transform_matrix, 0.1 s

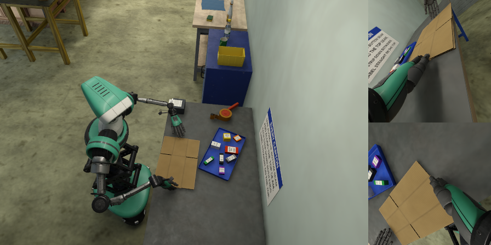R 453 -174 874, 14 91 -38, 38 -41 -83, 30, tips 56 104 74, 27 143 97, 5 153 102, -17 148 94, -40 123 85. L 443 304 766, 18 -13 -97, -41 89 -20, 28, tips 55 -104 74, 27 -143 97, 5 -150 107, -17 -145 97, -39 -121 88. Base. Camera 579 -1037 2457, -4 65 -76, 100 9 3
right matrix: 0.913 0.383 0.137 0.453 0.033 -0.405 0.914 -0.174 0.406 -0.830 -0.383 0.874; gripper: 0.030; thumb: 0.056 0.104 0.074; index: 0.027 0.143 0.097; middle: 0.005 0.153 0.102; ring: -0.017 0.148 0.094; little: -0.040 0.123 0.085
left matrix: -0.894 -0.409 0.185 0.443 -0.435 0.891 -0.133 0.304 -0.110 -0.200 -0.974 0.766; gripper: 0.028; thumb: 0.055 -0.104 0.074; index: 0.027 -0.143 0.097; middle: 0.005 -0.150 0.107; ring: -0.017 -0.145 0.097; little: -0.039 -0.121 0.088
base: 0.000 0.000 0.000

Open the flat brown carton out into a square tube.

right matrix: 0.923 0.342 0.175 0.452 -0.032 -0.386 0.922 -0.180 0.383 -0.857 -0.345 0.872; gripper: 0.032; thumb: 0.056 0.104 0.075; middle: 0.002 0.159 0.095; ring: -0.023 0.154 0.083
left matrix: -0.918 -0.363 0.160 0.453 -0.382 0.918 -0.108 0.317 -0.108 -0.160 -0.981 0.766; middle: 0.005 -0.153 0.102; ring: -0.018 -0.144 0.098; little: -0.039 -0.121 0.087
